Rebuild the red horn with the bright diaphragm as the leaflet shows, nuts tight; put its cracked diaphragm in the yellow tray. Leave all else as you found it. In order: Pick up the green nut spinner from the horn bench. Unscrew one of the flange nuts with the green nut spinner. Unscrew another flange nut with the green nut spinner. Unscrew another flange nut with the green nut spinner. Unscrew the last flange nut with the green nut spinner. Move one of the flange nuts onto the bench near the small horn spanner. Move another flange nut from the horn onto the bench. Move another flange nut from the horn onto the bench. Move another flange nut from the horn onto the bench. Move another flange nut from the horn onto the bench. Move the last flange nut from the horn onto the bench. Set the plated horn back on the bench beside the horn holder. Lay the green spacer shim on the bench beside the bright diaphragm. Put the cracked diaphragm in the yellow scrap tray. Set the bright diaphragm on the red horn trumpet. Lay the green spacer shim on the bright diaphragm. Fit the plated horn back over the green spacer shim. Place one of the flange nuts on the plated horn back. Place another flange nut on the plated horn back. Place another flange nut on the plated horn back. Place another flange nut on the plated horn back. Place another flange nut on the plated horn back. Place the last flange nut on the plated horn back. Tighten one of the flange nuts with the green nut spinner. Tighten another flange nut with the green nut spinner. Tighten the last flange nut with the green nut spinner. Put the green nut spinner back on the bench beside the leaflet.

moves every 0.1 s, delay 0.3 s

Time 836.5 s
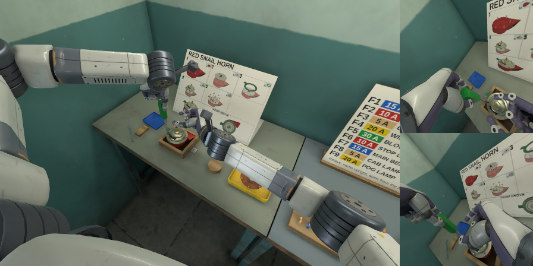C548 R480617378411531534536500593023t516520624i515573625m506543574r490540566l479539559e573597281 L466606384501600500542500409011t515472624i516437626m507455562r490457556l478458551e401541327 E524548

L501500501500545499500i502513496
L501500501500542499500
L500500501500539499500
L500500500500538500500
L501500500501538500500
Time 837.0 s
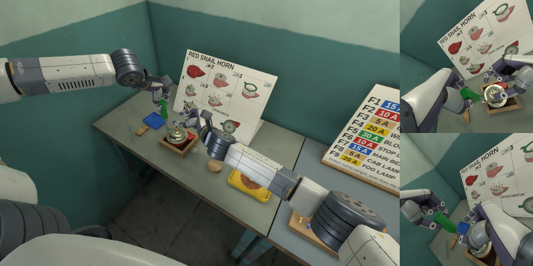C547 R481617378411531534536500593023t516520624i515573625m506543574r490540566l479539559e573597281 L466607384500600500457499410011t515473624i515437625m507455562r490457556l478458551e388544316 E524548

L501500500500539500500
R497500501 L501500500500542500500e513511515
R492500503 L501500499500547500500
R486500506 L501500498500551499500
R481500508 L500499499500553499500
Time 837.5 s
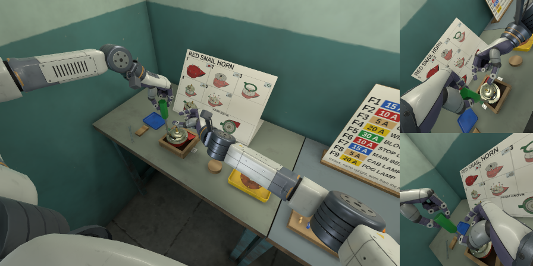C547 R481617378411531534536500593023t516520624i515573625m506543574r490540566l479539559e573597281 L466607384499600500410499457011t515472624i515437625m507455562r490457556l478458551e389546317 E524548

R478500508 L500500499500554500500e542502531
R478500508 L500500499500555501500
R482500507500500500500 L500499499500555501500e549497527
R487500505 L500500499500555501500
R493500502 L499499499500554501500e544495518
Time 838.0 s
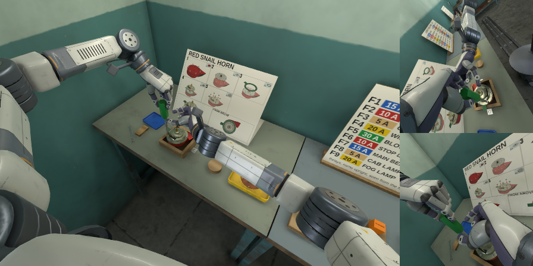C548 R473617381411531534535500593023t516520624i515573625m506543574r490540566l479539559e564596283 L467607383501600500410501543011t515472624i515437625m507455562r490457556l478458551e404550329 E524548

R497500500 L499499499500554501500
L498499500501554502500e532491509
L498500500501553502500e525485506
L498499501500538502500
L498499501500517501500
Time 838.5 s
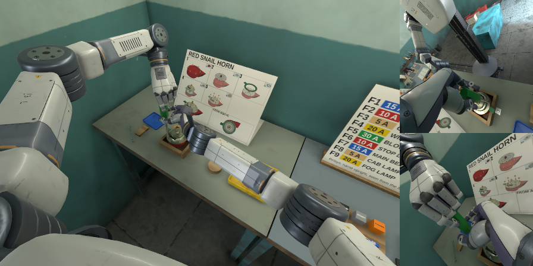C548 R467617383411531534535500594023t516520624i515573625m506543574r490540566l479539559e557596284 L466607383502600500483501599011t515472624i515437625m507455562r490457556l478458551e426549340 E524548

hold
hold
L500499500
hold
Rt500505500i500496500 Lt500491498i501509497
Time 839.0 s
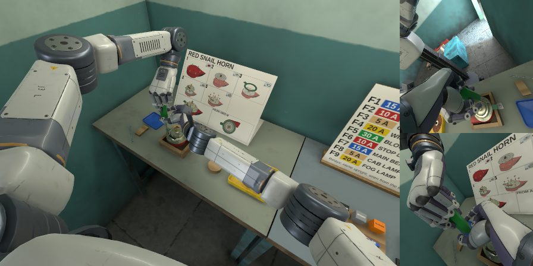C548 R467617383411531534535500593023t516520624i515573625m506543574r490540566l479539559e557596284 L466606383501600499536500593011t515472624i515437625m507455562r490457556l478458551e433545341 E524548

Lt500498500i500502500
R500500501i500496500 Lt500502500i500499500
Rt500504500i500495500 Lt500503500i500497500
Rt499504500 Lt500506500i500493500m500500501r500500501l500500501
Ri500495500 Lt500508500i500490500m500501505r500501502
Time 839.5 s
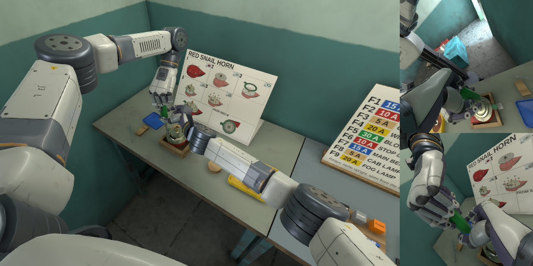C548 R467617383411531534535500593018t516524624i515570625m506543574r490540566l479539559e557596284 L466606383500600500536500593012t515473624i515436626m507455562r490457556l478458551e433545341 E524548

Rt500501500i500498500 Lt500505500i500493500m500502507r500502506l501503503
Rt500504499i500496499r500500499 Lt500502500m500502507r500501504l501501503
Rt501509498i501491498m500500497r500500497l500500498 Lm499500506
Rt501513496i502488496l501500497 Lt500499500m499499505r500500502l500500502
Rt501512497m500500497r500500497 Li500501500m500499503
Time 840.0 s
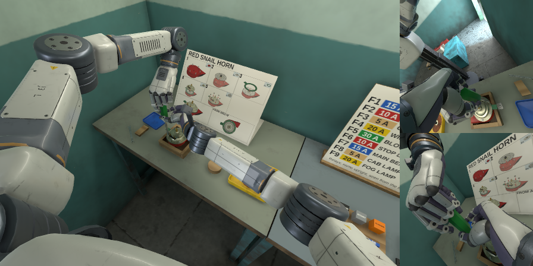C548 R467617383411531534535500593012t515527625i515566626m506543574r490540566l479539559e557595284 L466606383500600500536500593024t515481625i515426626m507457567r490459559l478459553e433545342 E524548

Rt501513497i502487496m500500497r500500497l501501497 Lr500500502l500500502
Rm500500497 L500500500500497500500r500500502l500500502
Rm500500497r500500497l500500498 L500500500500488500500r500500502
Rm500500497r500500497l500500498 L500501500500476500500l501500502
L500501500500462500500r500501501e486502496
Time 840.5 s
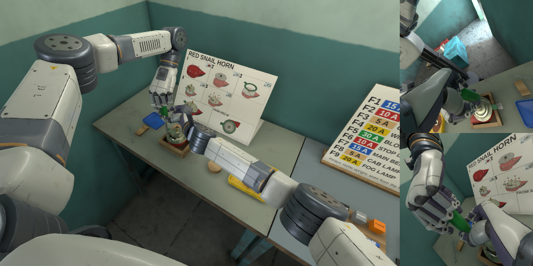C548 R467617383411531534535500593010t515529624i516565625m506544570r491540562l479539556e557595284 L466606383500600500536500593024t515480624i515426626m506457574r490459563l478460556e433545341 E524548

Rm500500497r499501498l500501498 L500500500500451500500r500501501l501500501
L500499501500446500500l500501501
Rm500500497r500501498l500501498 L500500501500445500500e459502485
L501500501501444499500
R501500500 L501500500501445499500
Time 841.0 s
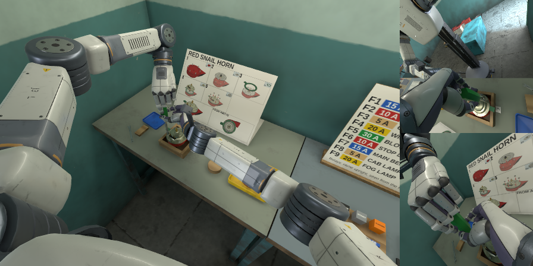C548 R467617383411531534535500593010t516529624i516565625m506544566r490540558l479540553e557595284 L466606383500600500486500599024t515480624i515426626m506457574r490460565l479460559e427546340 E524548

Rm500501499r499502499l500501499 L500499500500445499500e451497471
L500499500500445499500
L501499500501445499500
L501500500501447499500
L501500500501453499500e474493475
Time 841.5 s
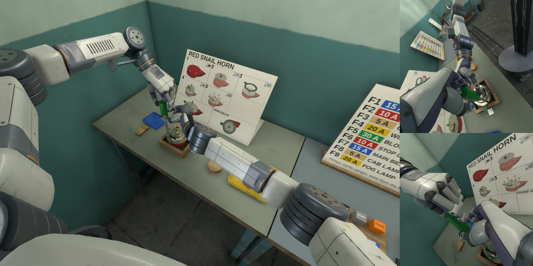C548 R467617383411531534535500594010t516529624i516565625m506544563r490542556l478541551e557595284 L466607384499600500410499544024t515480624i515426626m506457574r490460566l478461560e405547330 E524548

L501500500501458499500
L501499500501461500500
R500500500 L500500499500461500500
L500500499500462500500
L500500500500460500500
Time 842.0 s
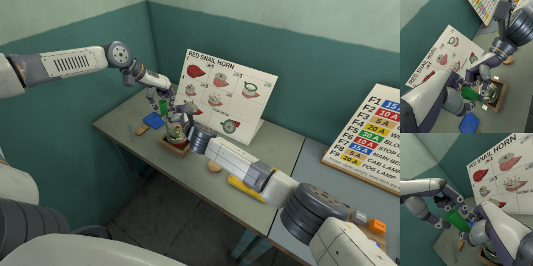C547 R467617383411531534535500594011t516529624i516565625m506545562r490543556l478542550e557595285 L466606384500600500409500458024t515480624i515426626m506457574r490460566l478461560e389544317 E524548

L500500501500459500500
L500499502500457500500
L500500501500453500500
L500500501501448500500
L500500501501445500500e536493530
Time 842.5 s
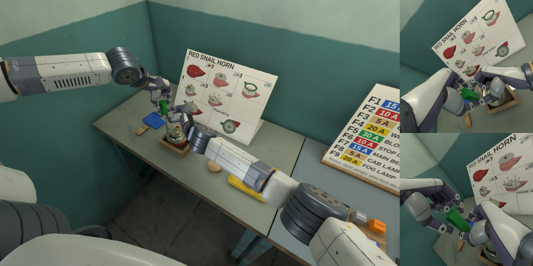C547 R467617383411531534535500593011t516529624i516565625m506545562r490543556l478542550e557595285 L466606384500600500457499410024t515480624i515426626m506457574r490460566l478461560e388543316 E524548

L500500500500445500500
L500500500499444501500e546493530
L500501500499444501500
L500499500499445501500
L500500499499445500500e540500518
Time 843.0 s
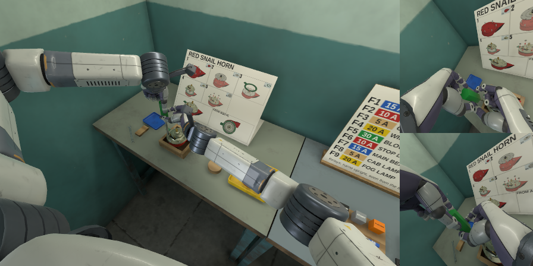C548 R467617383411531534535500593011t516529624i516565625m506545562r490543556l478542550e557596284 L466607384501600501544500410024t515480624i515426626m506457574r490460566l478461560e402541328 E524548

L500501499499445500500e541491515
L500500499499447501500e538486511
L501499500500464501500
L501499500500485500500
hold
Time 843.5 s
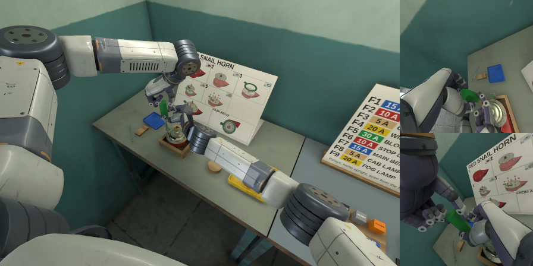C548 R467617383411531534535500593011t516529624i516565625m506545562r490543556l478542550e557595284 L466607384501600500599499487024t515480624i515426626m506457574r490460566l478461560e423540338 E524548

hold
hold
Rt501507498i501493498 Lt500495500i500506500
Rt500501500i500499500
Rt500498500i500502500 Lt500495500i500506500
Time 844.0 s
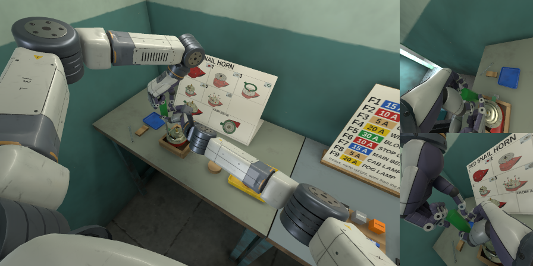C547 R467617383411531534535500593011t516529624i516565625m506545562r490543556l478542550e557596284 L466606384500600500598500520024t515480624i515426626m506457574r490460566l478461560e429538340 E524548

Rt500496500i500504500 Lt500495500i500507500
Rt500493500i500507500m500499502r500499502l500499501 Lt500496500i500506500
Rm500499506r500499504l500499503 Lt500495500i501507500
Ri500503500m500500507l501498506 Lt500497499i501505499
Rm500500506r500499506l501499504 Lt500492498i501509497m500500498r500500498l501499498
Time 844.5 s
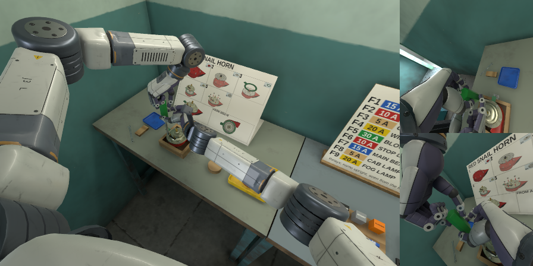C548 R467617383411531534535500593014t516526624i516567625m506545562r490543556l478542550e557596284 L466606384500600500598500519014t515474625i515434626m507457574r490460566l478461560e429538340 E524548

Ri499500500m500500506 Lt501487496i502513495m500500497r500500497
Rr500501503l500500502 Lt501486496m500500497l501499497
Rr500500502 Lt501485496i502513496m500500497r500500497
Rr500500502l500500502 L500500500m500500497r500500497l501500498
Rm500500501 Li502514496m500500497l500500498
